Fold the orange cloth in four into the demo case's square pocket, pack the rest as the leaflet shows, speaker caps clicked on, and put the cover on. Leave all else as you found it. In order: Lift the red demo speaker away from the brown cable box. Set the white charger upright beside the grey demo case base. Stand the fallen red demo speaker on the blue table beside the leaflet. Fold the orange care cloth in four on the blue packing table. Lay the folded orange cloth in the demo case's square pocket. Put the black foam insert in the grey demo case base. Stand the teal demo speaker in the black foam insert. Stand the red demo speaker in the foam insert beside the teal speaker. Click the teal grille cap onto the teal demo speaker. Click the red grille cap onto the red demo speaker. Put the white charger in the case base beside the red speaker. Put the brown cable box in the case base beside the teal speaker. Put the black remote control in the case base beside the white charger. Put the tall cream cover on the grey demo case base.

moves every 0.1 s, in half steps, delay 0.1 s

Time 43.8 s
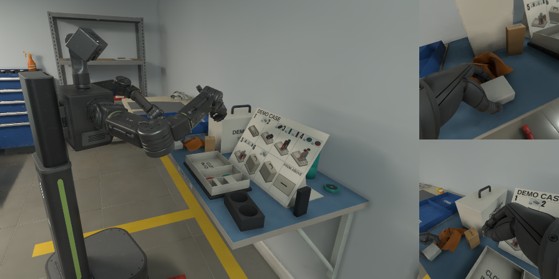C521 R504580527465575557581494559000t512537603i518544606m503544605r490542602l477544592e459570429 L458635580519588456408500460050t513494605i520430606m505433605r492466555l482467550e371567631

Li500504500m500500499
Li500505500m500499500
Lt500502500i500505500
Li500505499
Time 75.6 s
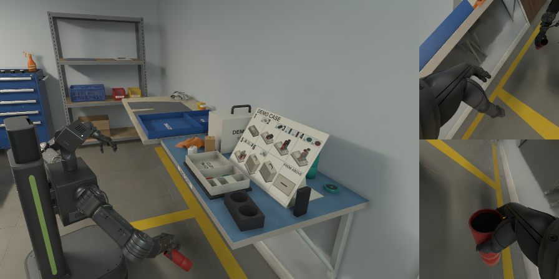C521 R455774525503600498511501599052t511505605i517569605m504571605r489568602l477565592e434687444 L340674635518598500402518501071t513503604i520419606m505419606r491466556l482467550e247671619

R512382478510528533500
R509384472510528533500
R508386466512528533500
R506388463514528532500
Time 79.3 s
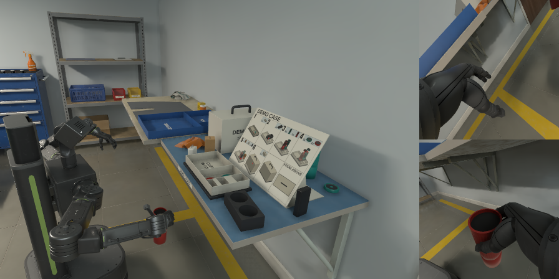C521 R448689488451564559577500564052t513505605i517569605m503570605r490568602l477565592e387655413 L340668635518598500402518501071t513503604i520419606m505419606r491466556l482467550e248665619

R498440500e498450500 L500444500e503450504
R498446500e498454500 L500448500e503454504
R500450500e498460498 L500452500e503456504
R500452500e500456500 L500454500e500456500
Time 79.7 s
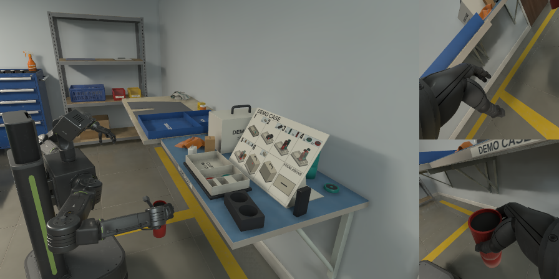C521 R448679488451564559577500564052t513505605i517569605m503570605r490568602l477565592e387646413 L340658635518598500402518501071t513503604i520419606m505419606r491466556l482467550e248657620

R500454500e500456500 L498456500e500456500
R500454500e500456500 L498456500e500458500
R500456500e500458500 L498456500e500458500
R500458500e500460500 L500458498e498458500
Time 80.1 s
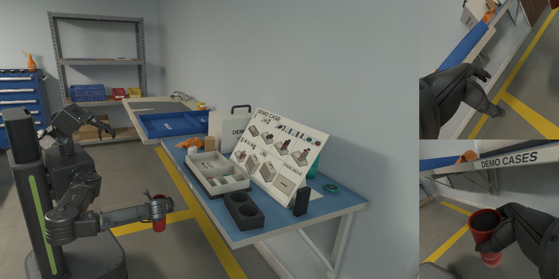C521 R448671488451564559577500564052t513505605i517569605m503570605r490568602l477565592e387639413 L340651635518598500402518501071t513503604i520419606m505419606r491466556l482467550e248649620

R498460500t502548485e500462500 L500462498e500462500
R498458500e498462498 L500460500e500460502
R498454498e500454500 L498456500e498456500
R500452498e500450500 L498454500e498452498
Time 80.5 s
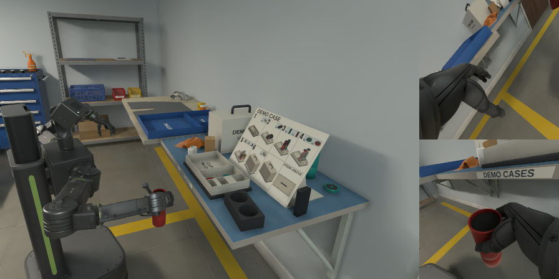C521 R448663488451564559577500564052t513505605i517569605m503570605r490568602l477565592e387630413 L340643635518598500402518501071t513503604i520419606m505419606r491466556l482467550e248640620

R500452500e500450500 L498454500e498452498
R500450500e500454500 L500452500e500454500
R500454500e500456500 L500454500e500456500
R500452500e500456500 L500454500e500456502
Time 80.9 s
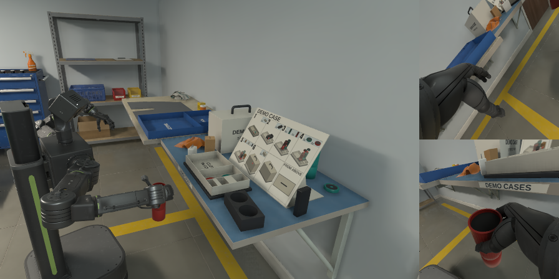C521 R448656488451564559577500564052t513505605i517569605m503570605r490568602l477565592e387624413 L340635635518598500402518501071t513503604i520419606m505419606r491466556l482467550e248634620

R500456500e500456500 L498458500e500458500
R498456500e500458500 L498458500e500458500
R498454500e498458498 L498456500e498456500
R498452498e500452500 L500452500e498452500
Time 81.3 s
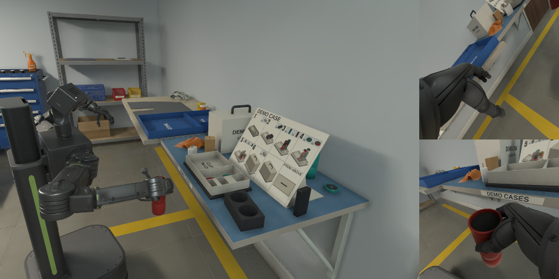C521 R448649488451564559577500564052t513505605i517569605m503570605r490568602l477565592e387616413 L340628635518598500402518501071t513503604i520419606m505419606r491466556l482467550e248626620

R500448498e500448500 L500450498e500450500
R500450500e500448500 L500450498e500450500
R500448500e500450500 L498452500e500452500
R500450500e500452500 L498452500e500452500
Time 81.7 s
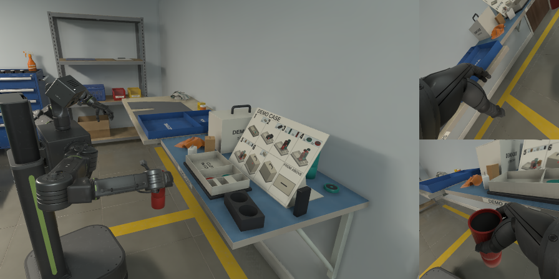C521 R448639488451564559577500564052t513505605i517569605m503570605r490568602l477565592e387605413 L340618635518598500402518501071t513503604i520419606m505419606r491466556l482467550e248616620

R500452500e500454500 L498454500e500454498
R500454500e500456500 L498454500e500454500
R498456500e500458500 L500456500e500458500
R498454500e498458498 L500456500e500456502
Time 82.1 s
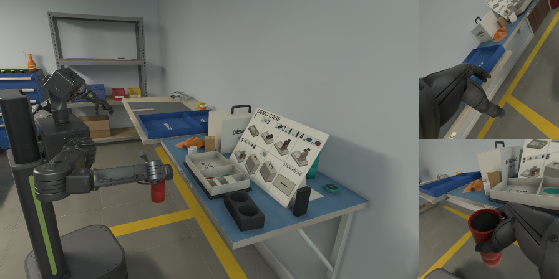C521 R449632488451564559577500564052t513505605i517569605m503570605r490568602l477565592e387600413 L340611635518598500402518501071t513503604i520419606m505419606r491466556l482467550e248610620

R498450500e498454498 L500452500e500452502
R500446498e500448500 L498448500e500448500
R500448498t501548485r500493499e500446500 L498450500e498448498
R500446500e500446500 L498448500e500448498
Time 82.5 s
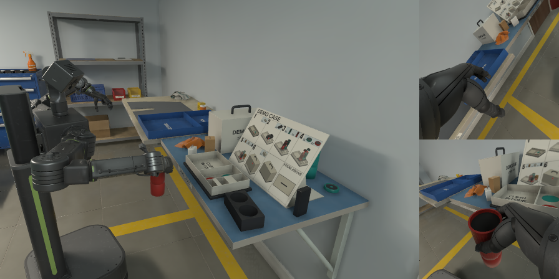C521 R448624488451564559577500564052t513505605i517569605m503570605r490568602l477565592e387592413 L340603635518598500402518501071t513503604i520419606m505419606r491466556l482467550e248602620

R500446500e500448500 L498448500e500448500
R498448500e500450500 L498448500e500450500
R498448500e500450500 L500450498e498448500
R498448500e500448500 L500450498e498448500
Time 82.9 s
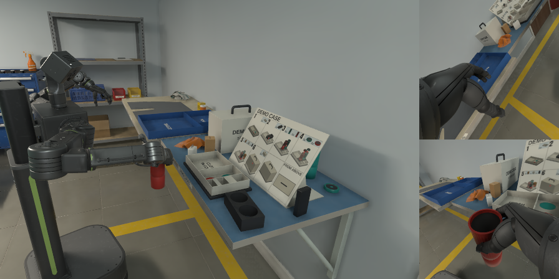C521 R448614488451564559577500564052t511505605i517569605m503570605r489568602l477565592e387580413 L340593635518598500402518501071t513503604i520419606m505419606r491466556l482467550e248591620

R500446500e500448500 L498448500e500448500
R500446498e500450500 L498448500e500452500
R500448498e500450500 L498448500e500450500
R498448500e500448500 L500450500e500450500
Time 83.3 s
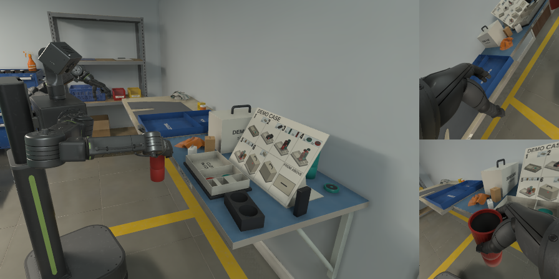C521 R449605488451564559577500564052t511505605i517569605m503570605r489568602l477565592e387572413 L340584635518598500402518501071t513503604i520419606m505419606r491466556l482467550e248582620

R498452500e500448500 L498454500e497448496
R498458500e500450500 L498460500e495450495
R500466500e500458500 L498468500e495458495
R500474500e500470500 L500474500e498470498
